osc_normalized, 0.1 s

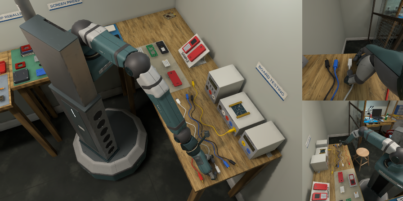R 13 -763 801, 47 -49 -74, -77 -64 -7, 23, tips 16 21 107, 17 73 108, 6 44 75. Base. Camera -453 -774 1908, 44 35 -83, 60 -80 -2

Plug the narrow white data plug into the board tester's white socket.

[0.007, -0.001, 0.007, 0.002, -0.034, -0.026, 0.41, 0.000, 0.000, 0.000, 0.000, 0.000, 0.000, 0.000, 0.000, 0.000, 0.000, 0.000, 0.000]
